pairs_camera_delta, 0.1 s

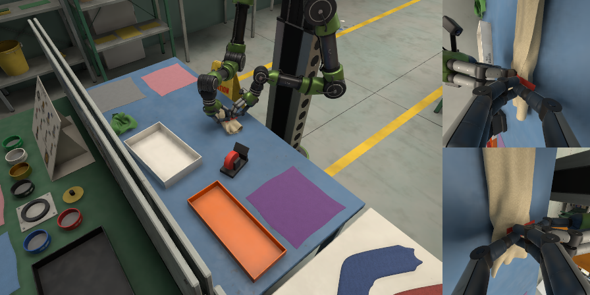R 26 -146 1399, 58 38 72, 62 -78 -9, 0, tips 0 -2 143, 12 3 146, -12 3 146. L 64 -164 1407, -71 70 7, 46 40 79, 0, tips 0 3 145, 12 -3 146, -12 -3 146. Base. Camera 944, -3 -69 -72

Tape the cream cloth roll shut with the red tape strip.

R: position x=+0 y=+1 z=+1 thumb thumb_x=+0 thumb_y=+9 thumb_z=-5 index index_x=+0 index_y=-9 index_z=-4 middle middle_x=+0 middle_y=-9 middle_z=-4 | L: position x=+4 y=-1 z=+3 rotation rx=+0.8 ry=+1.2 rz=-1.2 thumb thumb_x=+0 thumb_y=+6 thumb_z=+0 index index_x=+0 index_y=-5 index_z=+0 middle middle_x=+0 middle_y=-5 middle_z=+0 | base forward=+0 left=+0 turn_left=+0.0
